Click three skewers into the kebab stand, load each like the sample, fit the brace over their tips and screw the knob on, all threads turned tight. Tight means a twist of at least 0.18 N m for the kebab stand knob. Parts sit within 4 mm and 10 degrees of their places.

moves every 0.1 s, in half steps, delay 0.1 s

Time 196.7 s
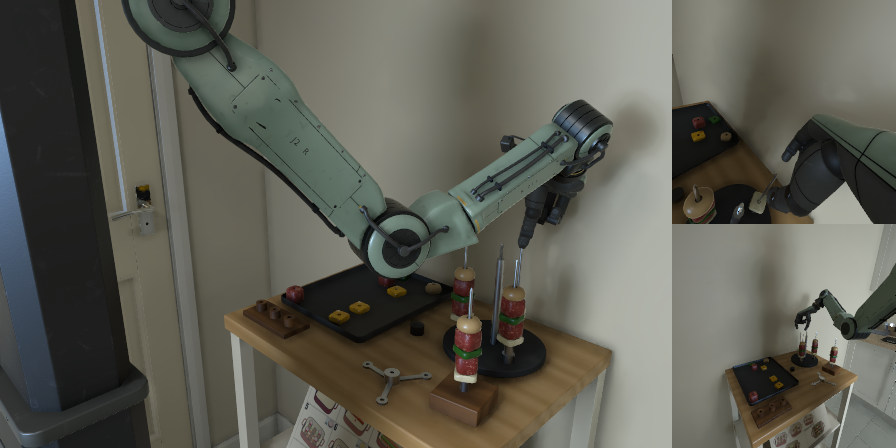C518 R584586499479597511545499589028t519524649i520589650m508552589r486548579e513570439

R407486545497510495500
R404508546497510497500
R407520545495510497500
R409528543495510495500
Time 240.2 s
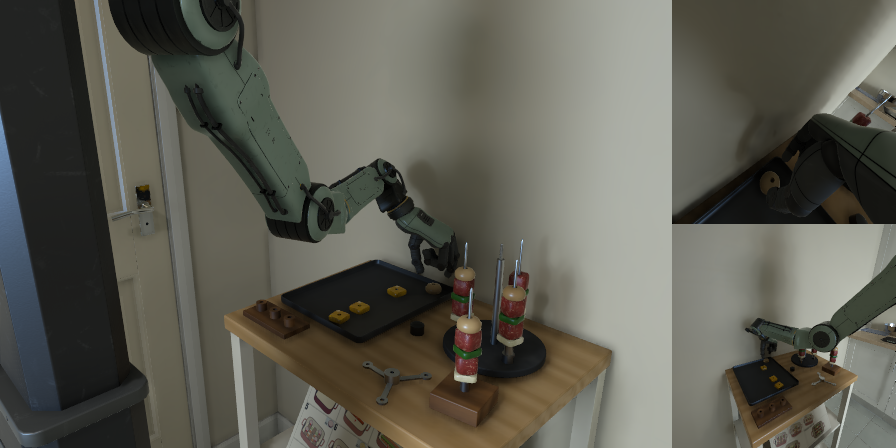C518 R555632553507599515591499458029t519523649i519589650m508553589r486548579e482569476

hold
hold
hold
R501520504
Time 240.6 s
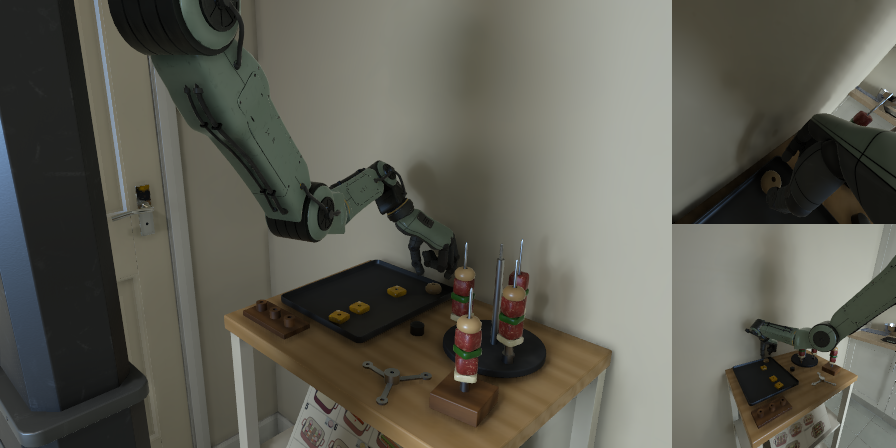C518 R555631552507598516591500459029t519523649i519589650m508553589r486548579e482570476

R503540505
R503544503
R502540500
R500524500
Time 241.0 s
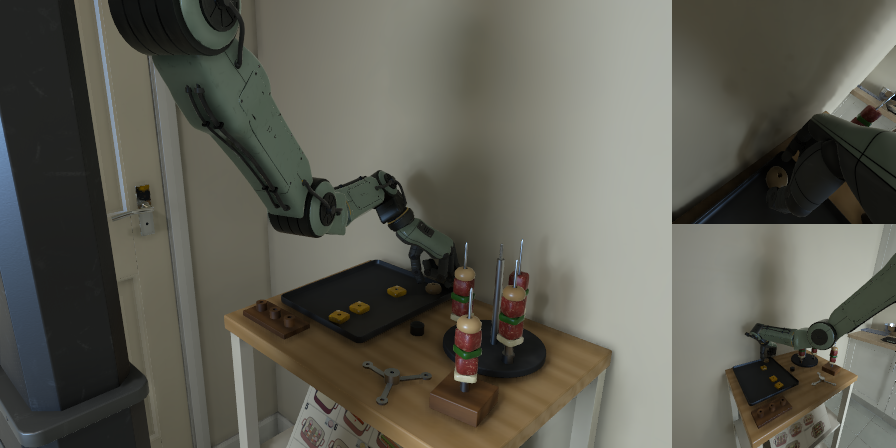C518 R555640553507599515591500459029t519523649i519589650m508553589r486548579e483567478

hold
hold
hold
Rt500502500i500498500
Rt500505500i500495500
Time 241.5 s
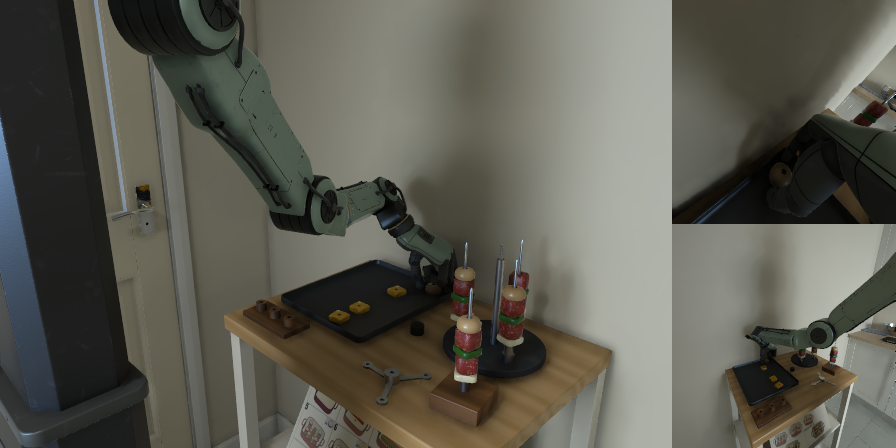C518 R555641553507598516591500459029t519523649i519589650m508553589r486548580e483567478

hold
Rt500505500i500495500
Rt500505500i501495500
Rt500506500i501495500
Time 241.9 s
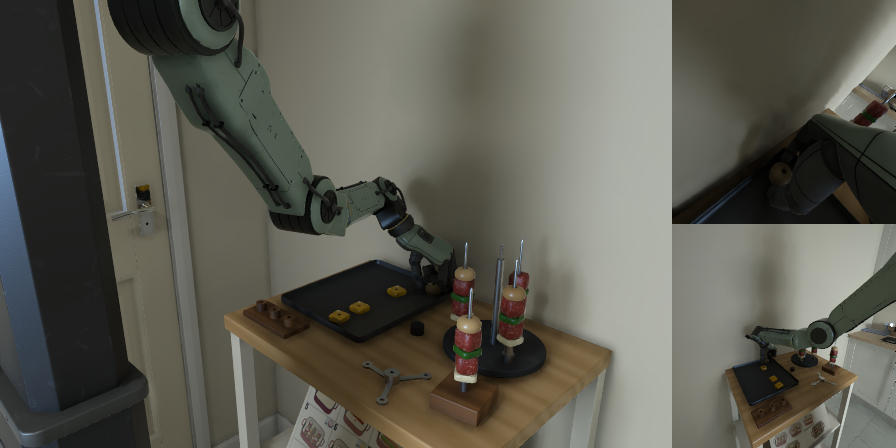C518 R555641553507598516591500459023t519527649i520583650m508553589r486548580e483567478

Ri501495500
Rt500502500i500499500
Rt500506499i500495499m500500499r500500499
Rt501510498i501492498m500500496r500500497
Rt501512497i501490497r500500496
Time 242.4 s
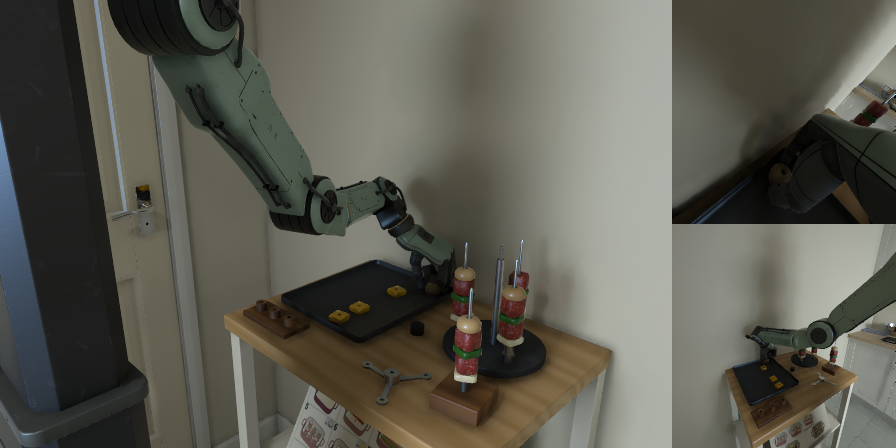C518 R555641553507598516591500459019t520529649i520581650m508553588r486548578e483567478

Rm500500496
Rt500512497i501490498m500500496r500500497
Rm500500496r500500497
Rm500500496r500500497
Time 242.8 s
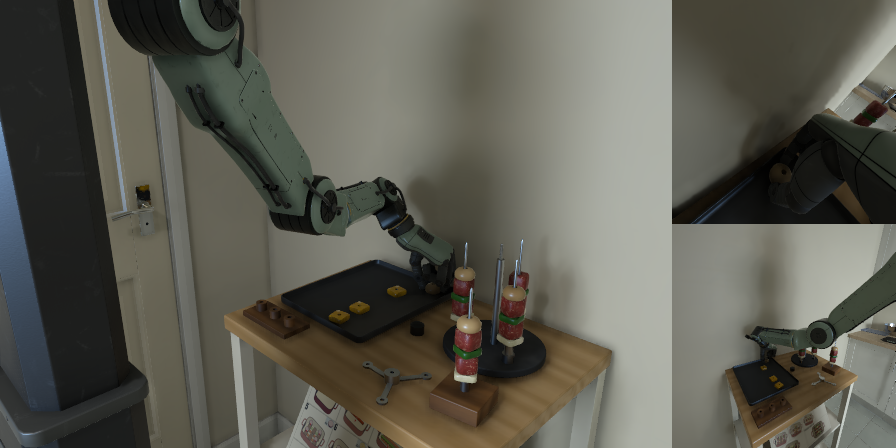C518 R555641553507598516591500458017t520530648i520580650m508553582r486549574e483567478

R500498498m500500496r500501497
R500478498r500501497
R506454493t501511498m500500497r500501497
R516434477498496501500
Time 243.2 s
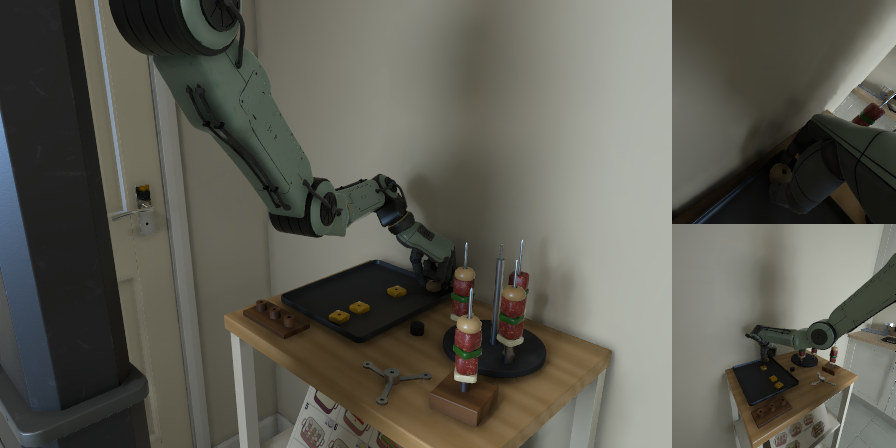C518 R556636553507598516591500459017t519531648i520580650m508553578r486550570e483569476

R527426457495494503500m500501497r500501498
R536426445495492503500
R540428440496492501500
R541430436496492501500r500501499
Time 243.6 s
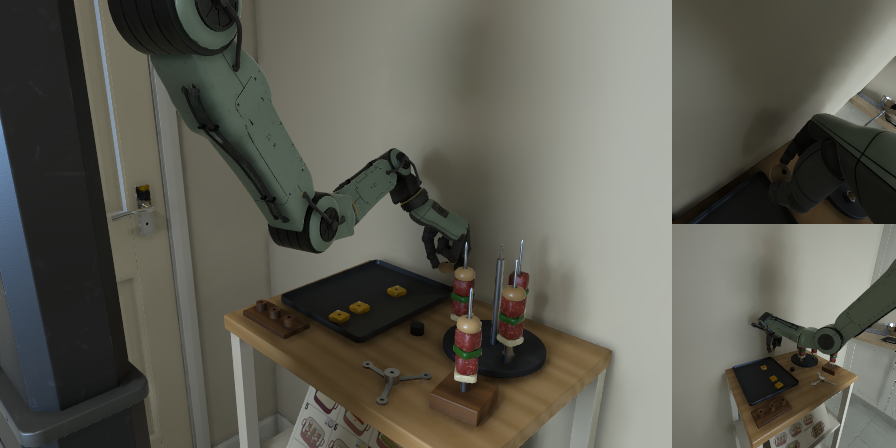C518 R563620541505599513593500464017t519531648i520580650m508554575r486550568e484574468

R539432433498490501500
R540434431500490500500
R540434430500492498500
R538434429502492500500
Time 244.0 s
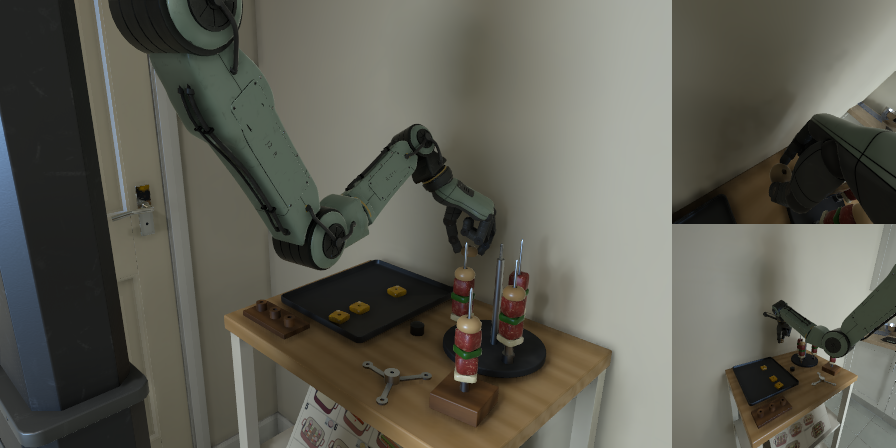C518 R572604526505599514596500471017t519531648i520580650m508554575r486551568e487577460

R538436429502492500500
R538436429502492499500
R539438427502492499500
R539444425500492500500
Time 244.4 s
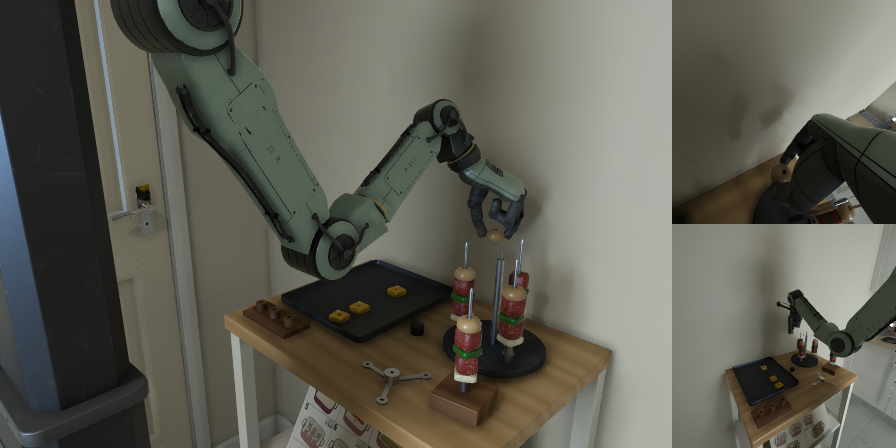C518 R580590510504599516597500477017t519531648i520580650m508554575r486551568e492578454

R537452427500492500500
R528480445
R516506467502498500500
R507512487500498500500
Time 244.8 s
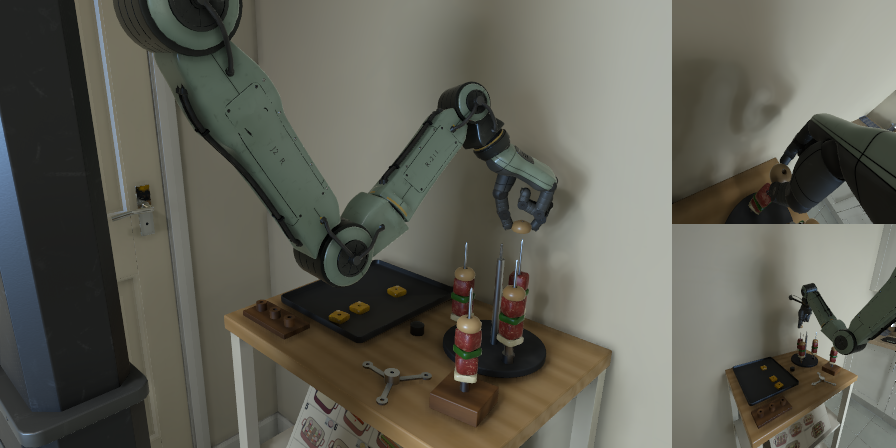C518 R586585498503598517598500481017t519531648i520580650m508554575r486551568e496578449

hold
R500502500
hold
hold
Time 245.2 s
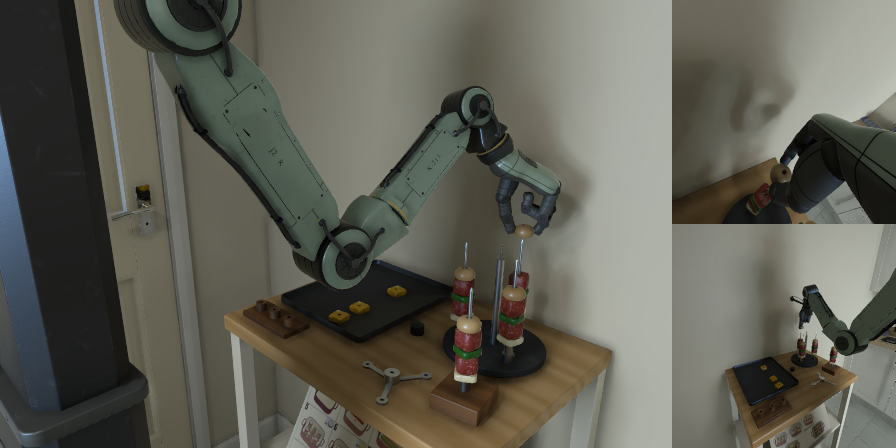C518 R587586498503598517598500482017t519531648i520580650m508554575r486551568e496578448

hold
hold
R498510501
R498522501500502500500
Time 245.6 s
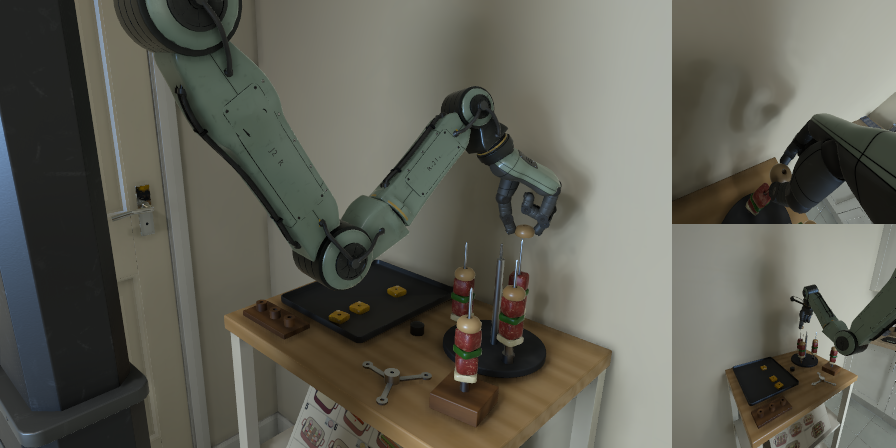C518 R586587498503598517598500482017t519531648i520580650m508554575r486551568e495578448

R500528500500506500500
R500528500500512498500
R500536500500522498500
R500544502500530500500
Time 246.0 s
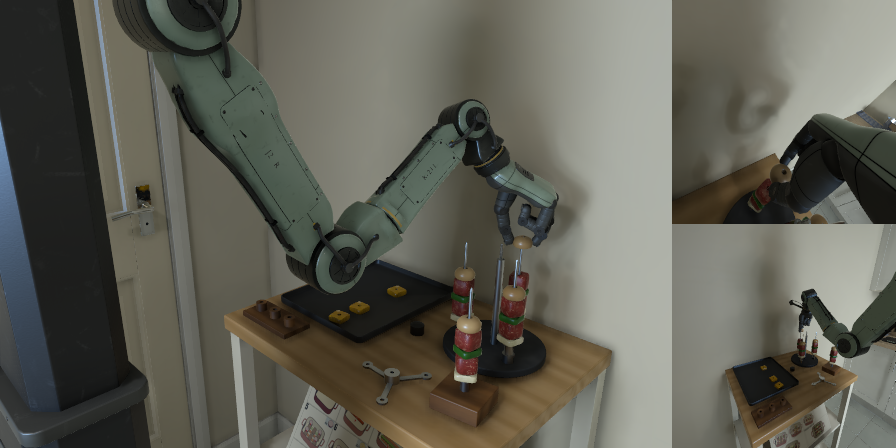C518 R586594497505598517596500472017t519530649i520580650m508554575r486551568e492580448

R501548502500532500500
R502548500500532500500
R500540500500528500500
R500528500500520500500
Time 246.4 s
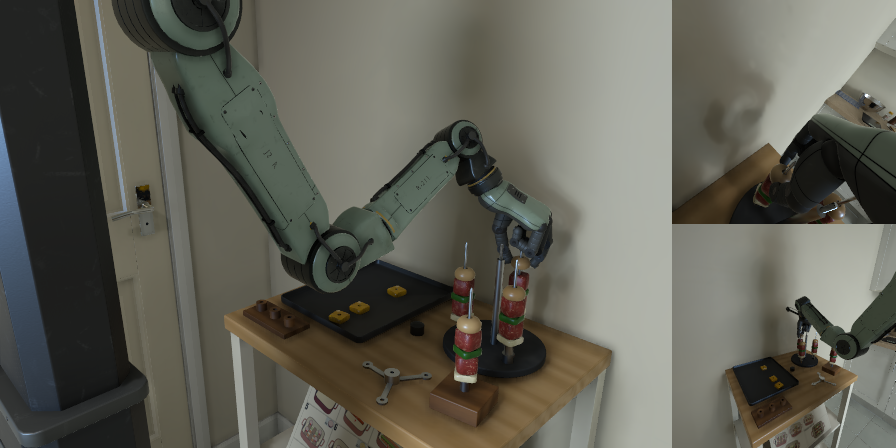C518 R586604497509598515587500450017t519530649i520579650m508554575r486551568e491580450

R502514500500510500500
R502504500
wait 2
Rt502505499i501495499
Rt500499500i500499500
Ri500501500
hold
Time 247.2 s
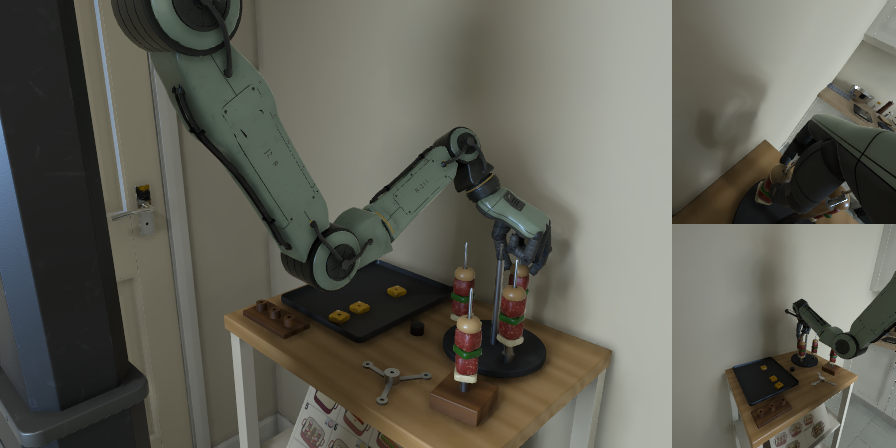C518 R587605497510598515584500446019t518529649i520580650m508554575r486551568e491579450

Rt500500499i500501500
Rt500499500i500501500
Rt500496500i499505500m500500501r500500501
Rt501493500i499509499m500499506r500498505
Rt501495500i499507500m500498509r500499506
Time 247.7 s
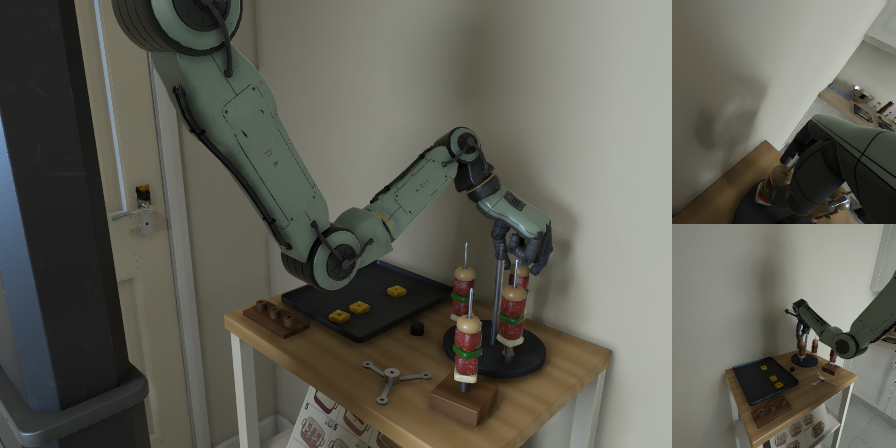C518 R587605498509598515584500446024t518526649i520584650m508554576r486551568e491579450

Rt501498500m500498509r500499506
Rm500500507r500499506
Rt500501500m500501505r500499506
R494494490m500500503r500499504
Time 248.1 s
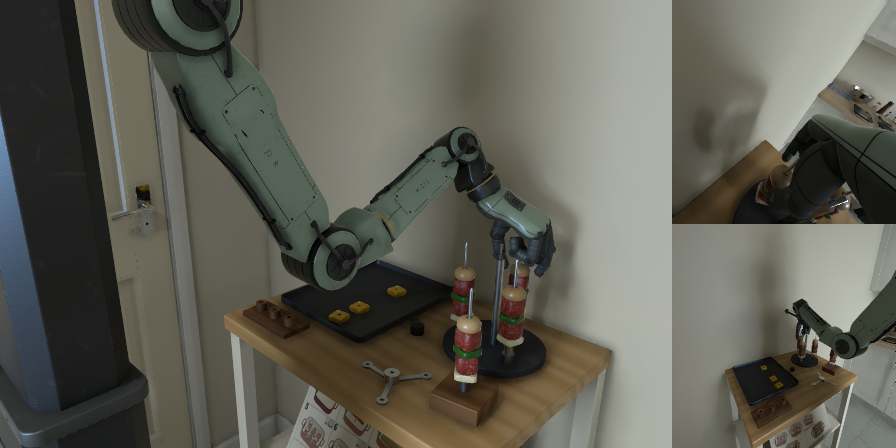C518 R587605498509598515584500446030t519522649i519590650m508552587r486549576e491579450

R483480475m499500502
R480456472498498500500
R485430484498496501500
R490414500497492503500
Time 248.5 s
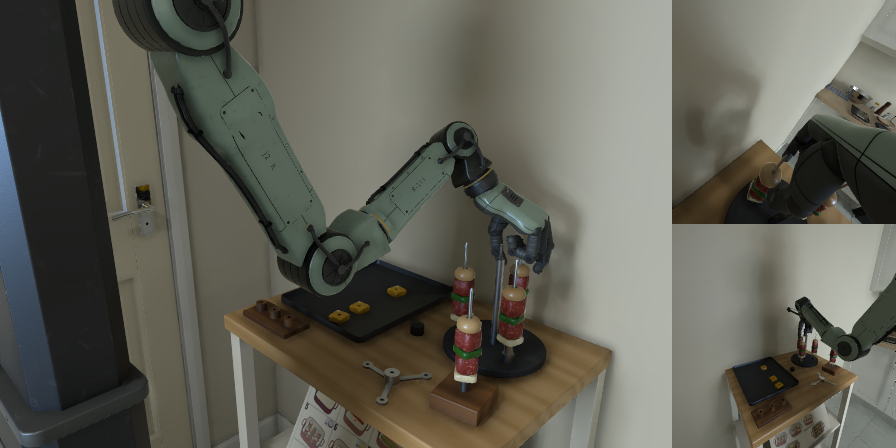C518 R583598493510598514585499447029t519523648i519590650m508552589r486549579e490580449

R493406513495490503500
R475426500495490503500
R446464470497494503500
R424502448498496501500
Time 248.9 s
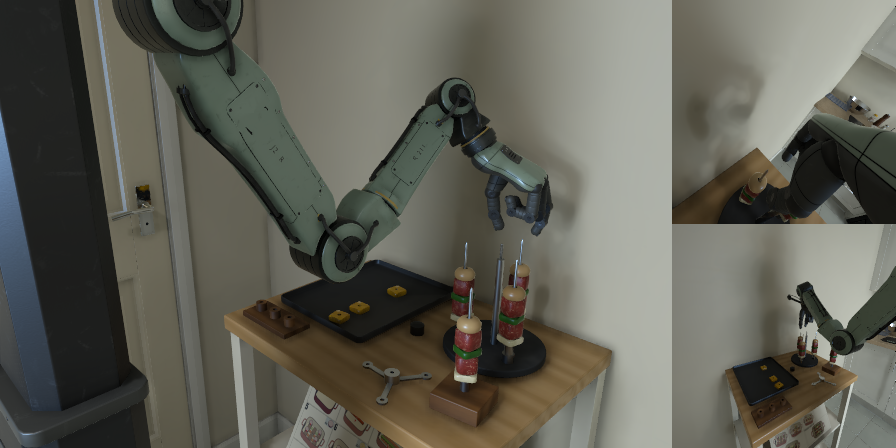C518 R579582492507599513588500453029t519523648i519590650m508552589r486549579e492579451

R419528445498496501500
R422550458
R429568478500496502500
R438580491498496501500
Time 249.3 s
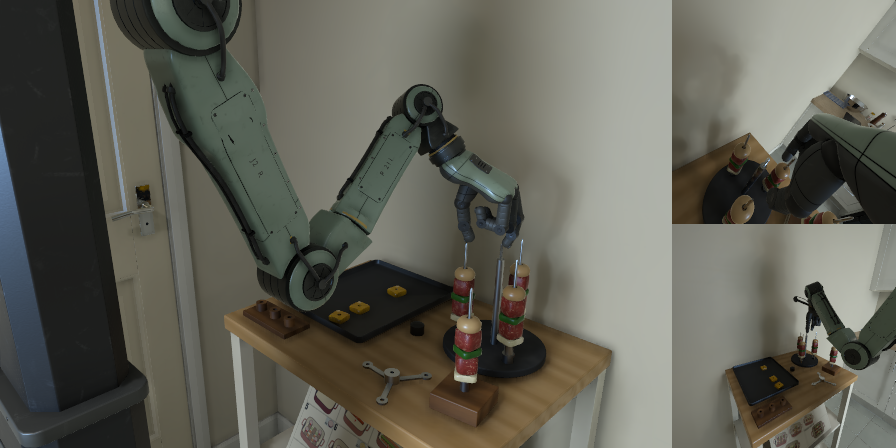C518 R561589482507599512589500455029t519523648i519590650m508552589r486549579e476587439

R445588497495496503500
R449592498493494504500
R453592499493492504500
R457592500493492504500
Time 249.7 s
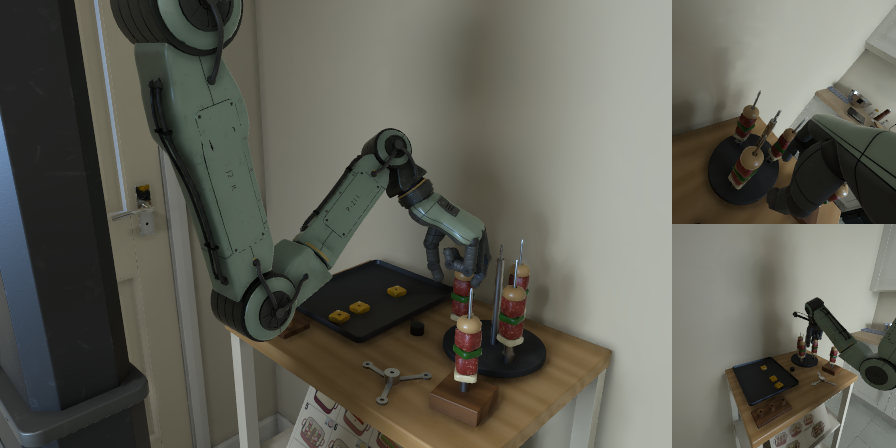C518 R549609481504600508591499459029t519523648i519590650m508552589r486549579e463591429

R460592503490494506500
R465582502491494504500
R473562502493494502500
R484538500
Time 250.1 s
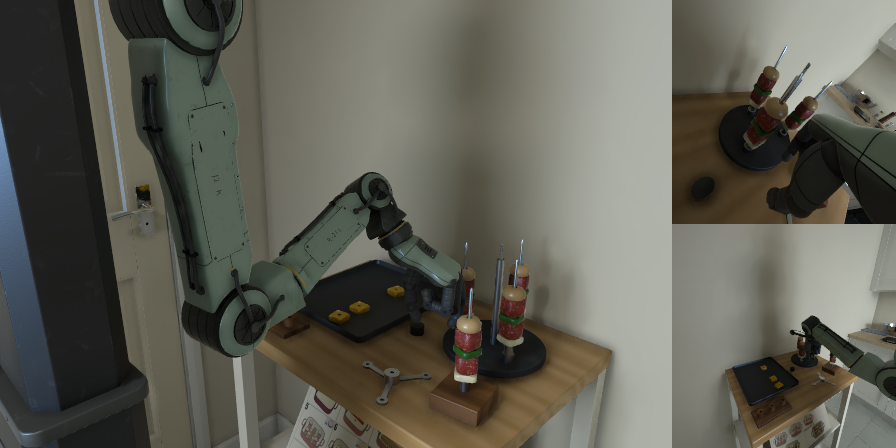C518 R541628481501600501593499464029t519523648i519590650m508552589r486549579e457592423

R494516499500500502500
hold
R500498500
hold
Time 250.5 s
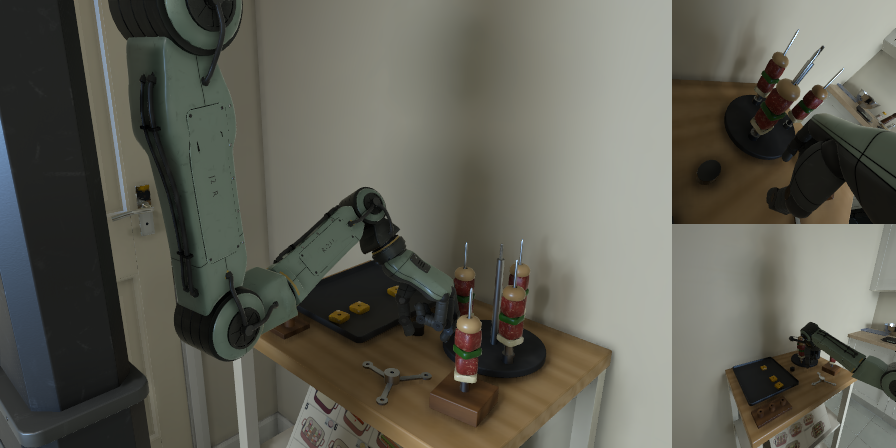C518 R539631481500600500593500464029t519523648i519590650m508552589r486549579e456592423

hold
B499500500
B492500500
B478500500
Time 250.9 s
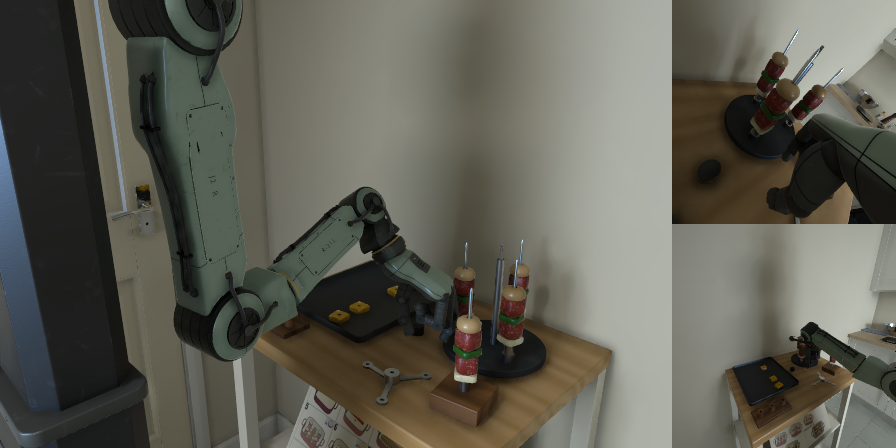C518 R538631481500600500593500464029t519523648i519590650m508552589r486549579e455592422

B465500500
B458500500
B457500499
B463500499
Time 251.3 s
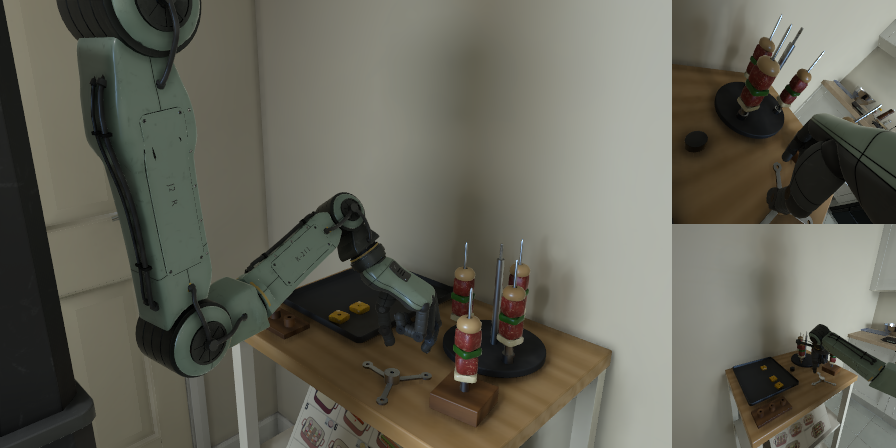C518 R525631468500600500593500464029t519523648i519590650m508552589r486549579e443592410

B475500500
B490500500
hold
hold
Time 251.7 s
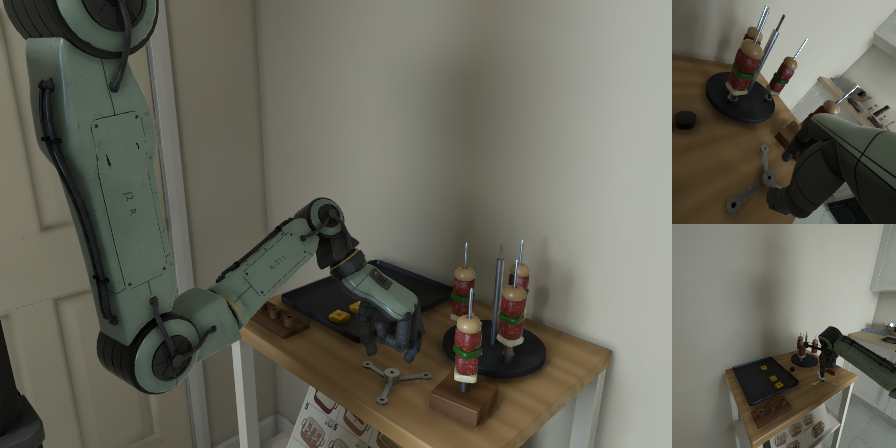C518 R521631464500600500593500464029t519523648i519590650m508552589r486549579e438592405

hold
hold
hold
hold
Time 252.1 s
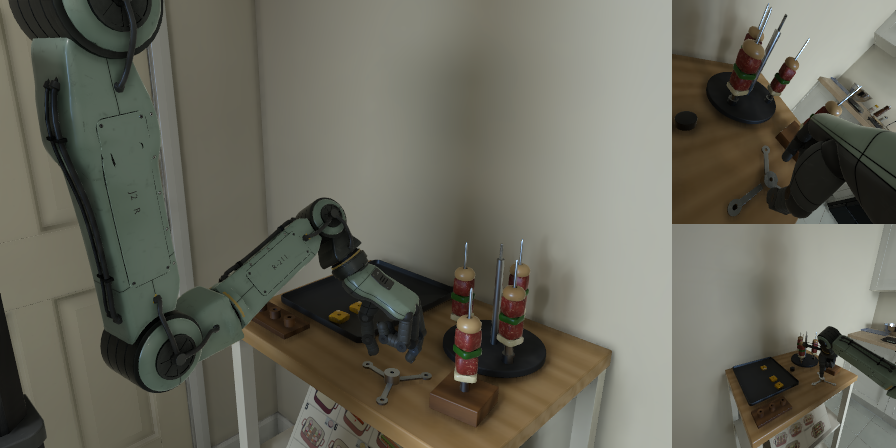C518 R521631464500600500593500464029t519523648i519590650m508552589r486549579e438592405

hold
hold
R500500500
hold
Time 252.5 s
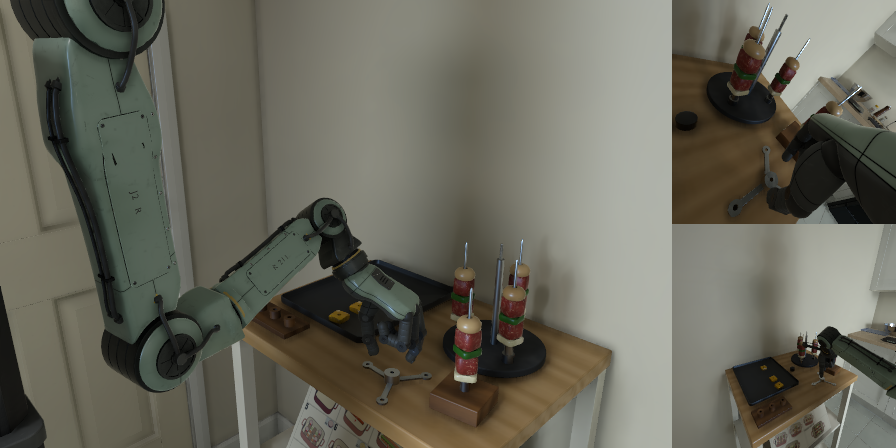C518 R521631464500600500593500464029t519523648i519590650m508552589r486549579e438592406

hold
hold
R503522495500498500500
R504540491
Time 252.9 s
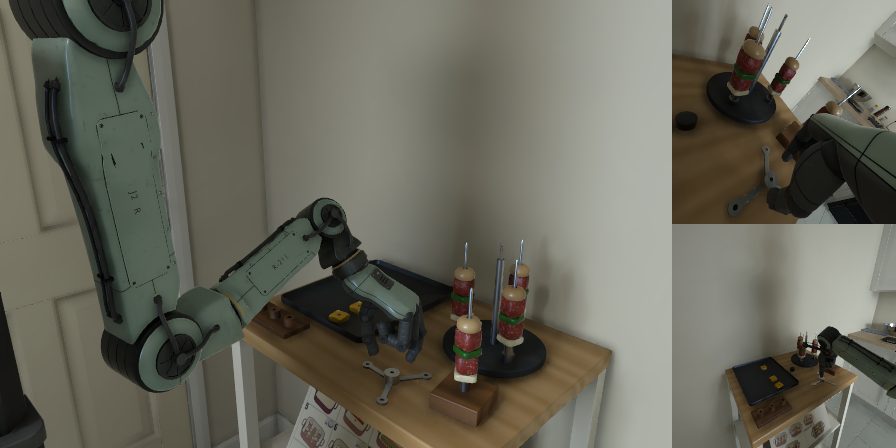C518 R521633464500600500594500465029t519523648i519590650m508552589r486549579e438592405

R502548492
R500544498500500500500
R500526500
hold
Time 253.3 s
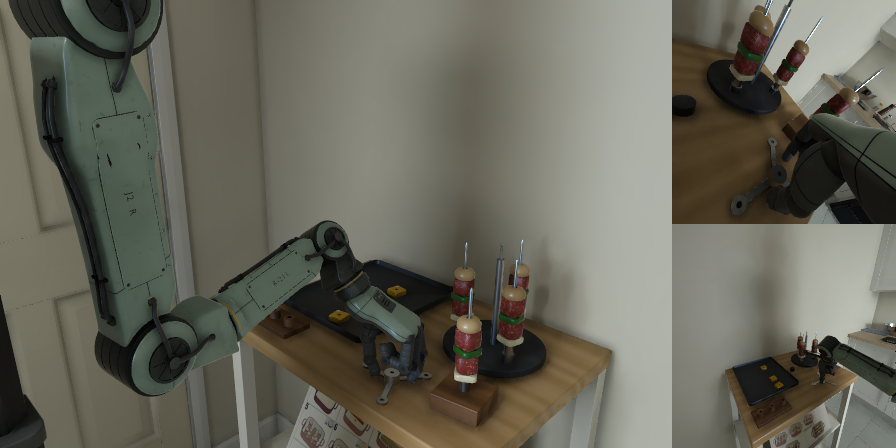C518 R522642463500600500594500465029t519523648i519590650m508552589r486549579e437592404

hold
R500500500
Rt500501500i500497500
Rt500505500i500494500
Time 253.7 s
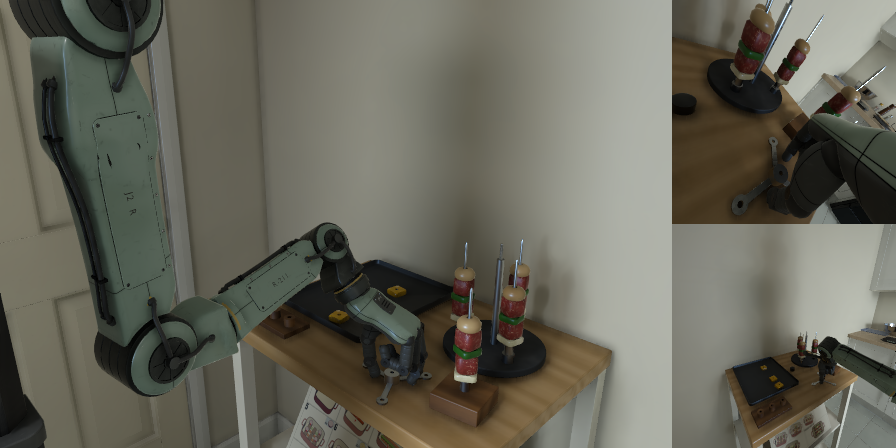C518 R522642463500600500594500465029t519523648i519589650m508552589r486549579e437592404

hold
Rt500504500i500494500
Rt500504500i501494500
Ri501494500
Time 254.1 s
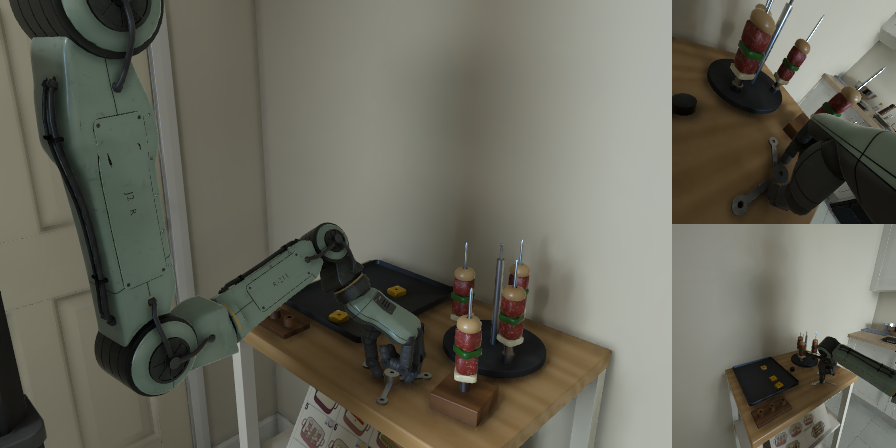C518 R522642463500600500594500465021t519528649i520583650m508552589r486549579e437592404

Rt500504500i501494500
Rt500504500i500494500
Rt500504500i500494500
Rt500499500i500494500
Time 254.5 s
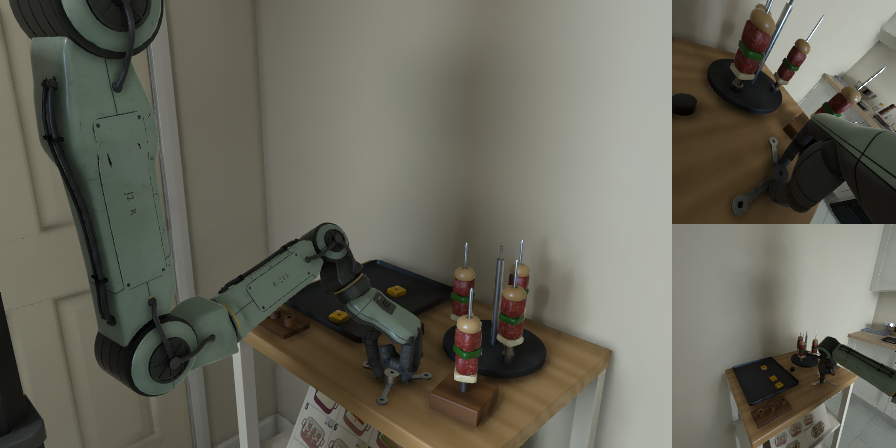C518 R522642463500600500594500465013t519532649i521576651m508552589r486549579e437592404

Rt500501500i500498500
Rt500505499i501494498
Rt501511498i502491497m500500497r500500497
Rt501513497i502489496m501500496
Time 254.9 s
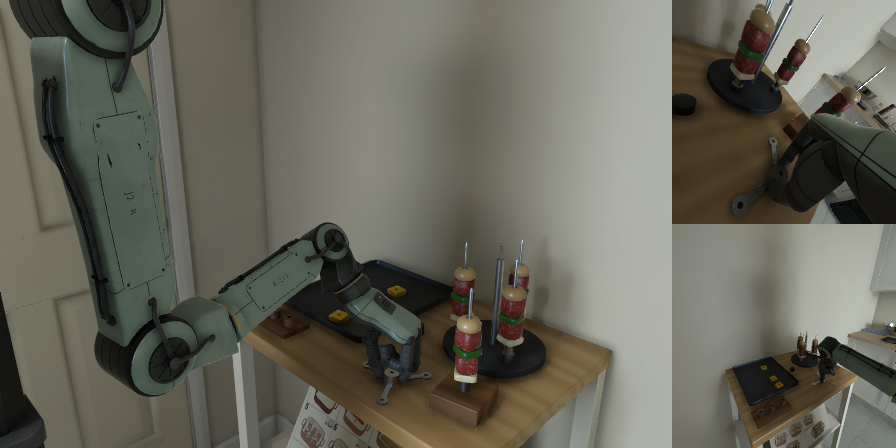C518 R522642463500600500594500465012t519532649i521573650m508552589r486549579e437592404

Rr500500496
Rt501513497i501489497m500500496r500500497
Rm500500496r500500497
Rm500500496r500500497
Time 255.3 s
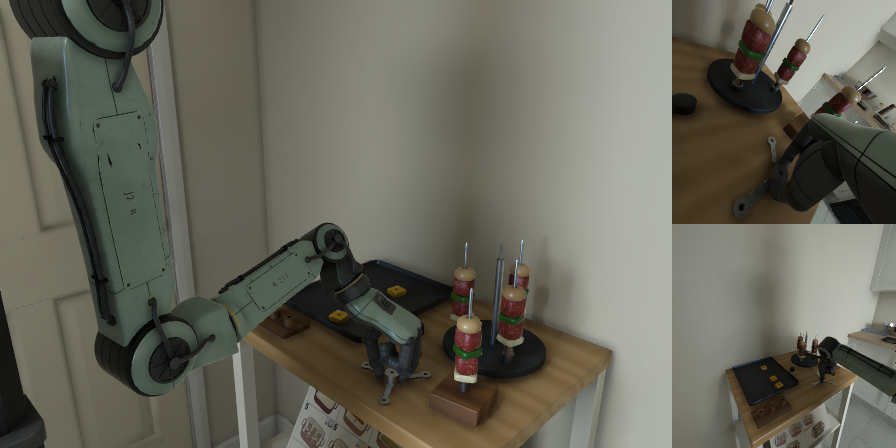C518 R522642463500600500594500465011t519533648i521573650m508553583r486549574e437592404

Rm500500496r500501497
R498496500
R500474500m500500496r500501497
R503446503500498500500
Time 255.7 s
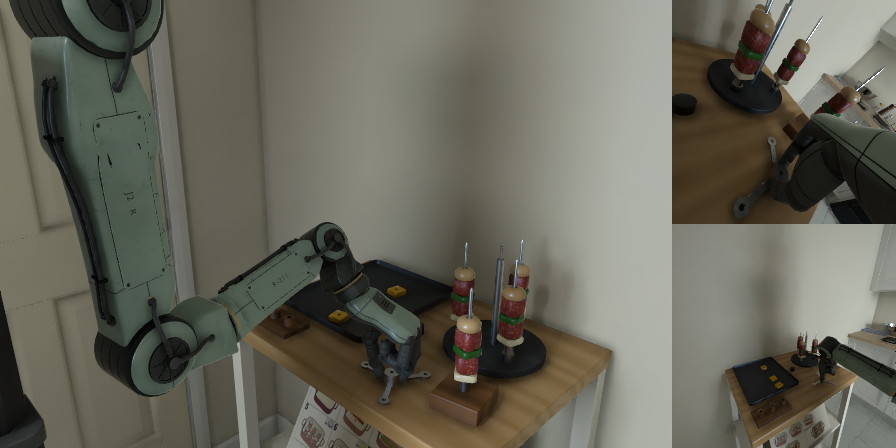C518 R522639463500600500594500465011t519533648i521573650m508553579r486550571e437592404

R512422509500494500500t502512497m500501497r500501497
R521410515502492499500
R531404524502488499500
R538404528502484500500r500501499
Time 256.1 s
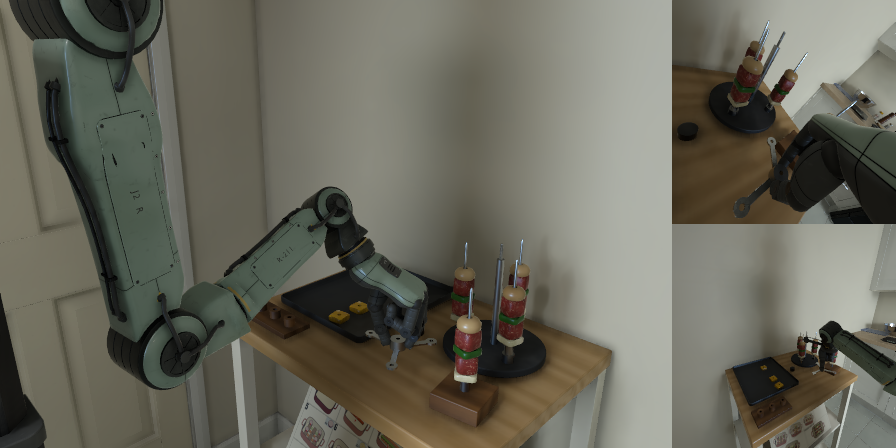C518 R526620466501600502596500471011t519533648i521573650m508554576r486551568e442592409

R546404530502484500500
R552408529502484500500
R558412531502484499500
R560414533502482499500
